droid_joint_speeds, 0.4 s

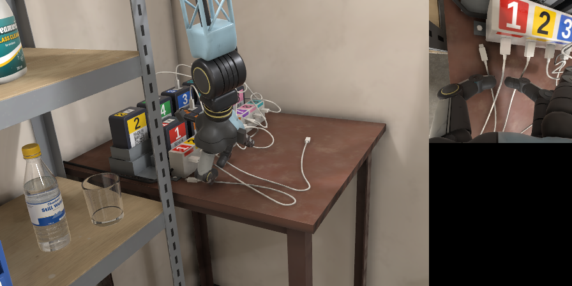R joints -13 74 -9 109 40 -17 66, 640 -38 22, 24 -29 -93, -11 -96 28, 15, tips 0 -20 158, 30 125 157, 0 18 160, -30 118 163. Torso joints 821. Base. Camera 191 822 484, 43 -82 -37, -90 -43 -9

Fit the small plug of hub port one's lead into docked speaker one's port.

[0.00, 0.01, 0.00, -0.01, 0.00, 0.00, 0.00, 0.90, 0.000, 0.000, 0.000, 0.000, 0.000, 0.000, 0.000, 0.000, 0.000, 0.000, -0.004, 0.003, 0.000, 0.000, 0.000, 0.000]
